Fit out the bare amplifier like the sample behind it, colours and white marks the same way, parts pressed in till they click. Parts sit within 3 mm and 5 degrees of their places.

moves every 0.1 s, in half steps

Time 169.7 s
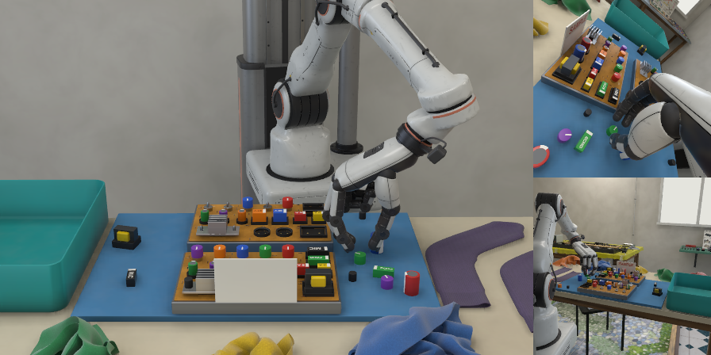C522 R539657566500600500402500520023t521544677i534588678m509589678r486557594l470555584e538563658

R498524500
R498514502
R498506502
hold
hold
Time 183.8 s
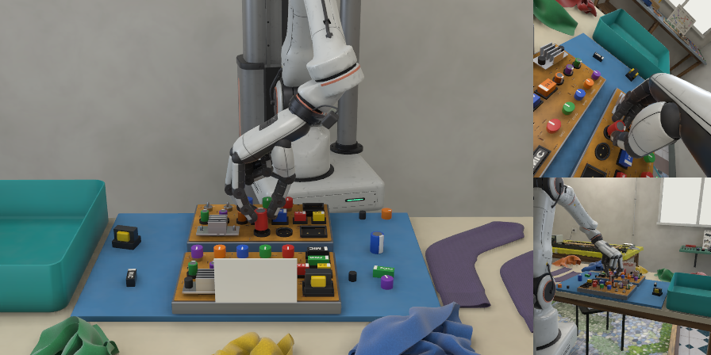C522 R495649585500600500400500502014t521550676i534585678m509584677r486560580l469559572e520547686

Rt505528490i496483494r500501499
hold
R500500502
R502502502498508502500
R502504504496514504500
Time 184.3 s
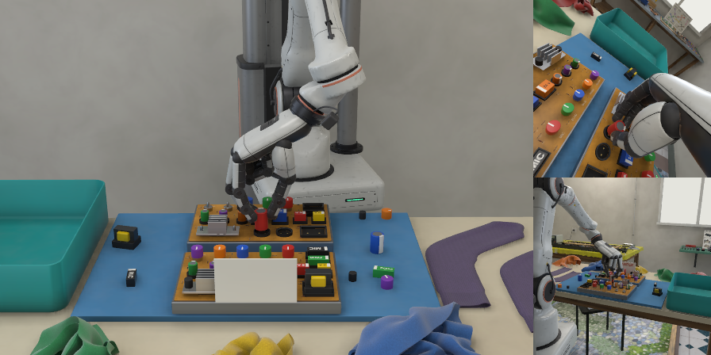C522 R495649585499600499400499506014t522549676i534585678m509584677r486561579l469559572e520547685

R502506502
R500510502500502500500
R500508502
R500504502
hold
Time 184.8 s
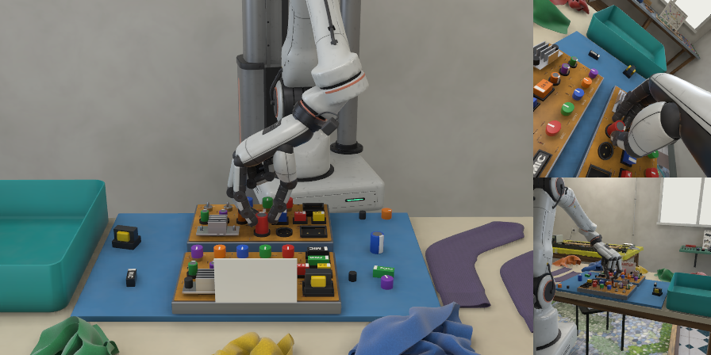C522 R495651585498600499400499508014t522549676i534585678m509584677r486561579l469559572e520548684

hold
hold
R500506502
R500514502
R500516502
R500520502
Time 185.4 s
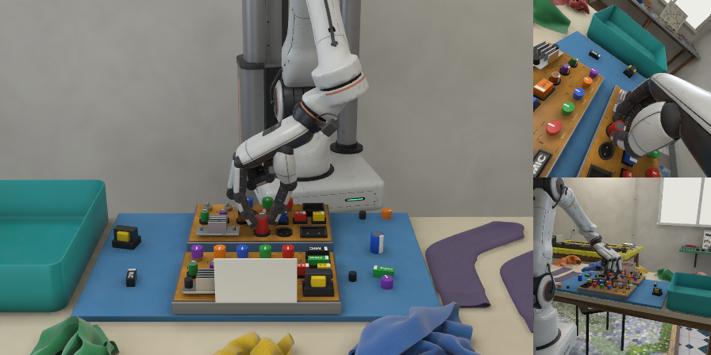C522 R495652585498600498400498508014t522549676i534585678m509584677r486561579l469559572e520548684

hold
Rt503528490i497485495
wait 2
R500508502t501514496i499492498m500493498
R500500502t501500500i500499500m500499500
R498498502t500499500i500501500m500501500
R500494500t500499500i499501500m500502500
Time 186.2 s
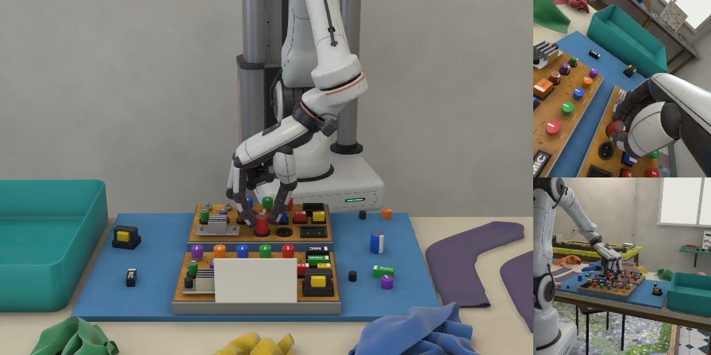C522 R495652585498600499400499508018t522547677i534587679m509585678r486561579l469559572e520548684

R504470498t500499499i499502499m500502499
R514448492t500498499i500502499m500502499
R547454464500502500500t500497500i500503499m500502499
R580480437i500502500r500498505l501497503
R599496423502502500500t500498501m500502501l501497505
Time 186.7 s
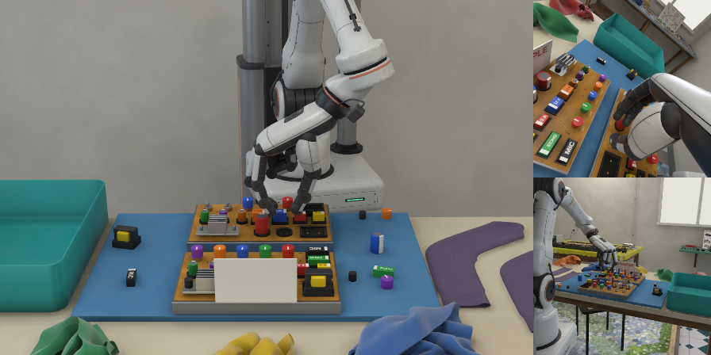C522 R508643575498600499400498509025t521544676i534591678m509589677r486559582l469558574e523550678

R601500421502502498500r500498510l501497508
R599500423t500499500r500498507
R600500425500500496500t500499500r500500505
R598502425r500500503l500500502
R592506429r500500503l500500503
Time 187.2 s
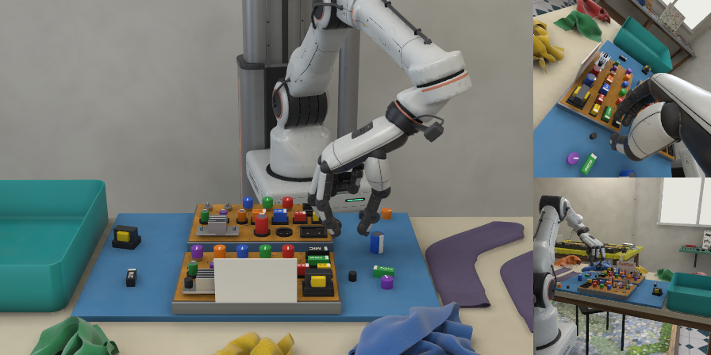C522 R535644554499600501401499511026t521543676i534590678m509590678r486558591l469556581e536565655

R582526437498500496500
R568550448r500499502l501500502
R545556464500500498500
R520546485l501500501
R506526496
